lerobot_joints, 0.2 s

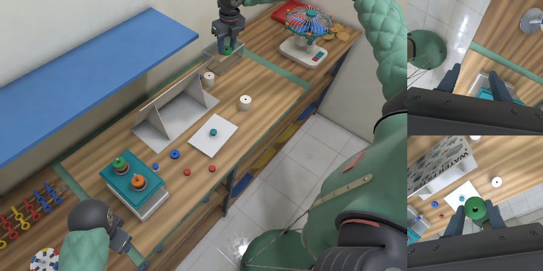R joints 100 60 -92 116 -83 94 -100, 690 -302 378, 1 0 -100, -41 -91 0, 40. L joints 110 79 -117 128 89 -82 -36, 573 428 251, 0 0 -100, 99 11 0, 56. Torso joints 770. Base. Camera 278 432 1021, 33 -46 -82, -82 -57 0
{"right_j1.pos": 99.8, "right_j2.pos": 60.0, "right_j3.pos": -91.6, "right_j4.pos": 115.6, "right_j5.pos": -83.3, "right_j6.pos": 93.9, "right_j7.pos": -100.0, "right_grip.pos": 37, "left_j1.pos": 110.4, "left_j2.pos": 79.2, "left_j3.pos": -116.8, "left_j4.pos": 127.5, "left_j5.pos": 88.5, "left_j6.pos": -81.8, "left_j7.pos": -36.0, "left_grip.pos": 51, "t1.pos": 770.4, "forward.pos": 0.0, "left.pos": 0.0, "turn_left.pos": 0.0}

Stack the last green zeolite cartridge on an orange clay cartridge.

{"right_j1.pos": 100.2, "right_j2.pos": 57.6, "right_j3.pos": -90.9, "right_j4.pos": 119.8, "right_j5.pos": -81.8, "right_j6.pos": 93.7, "right_j7.pos": -93.3, "right_grip.pos": 28, "left_j1.pos": 110.0, "left_j2.pos": 79.1, "left_j3.pos": -117.1, "left_j4.pos": 127.5, "left_j5.pos": 88.1, "left_j6.pos": -81.3, "left_j7.pos": -36.0, "left_grip.pos": 51, "t1.pos": 776.2, "forward.pos": -0.2, "left.pos": 0.1, "turn_left.pos": 0.0}
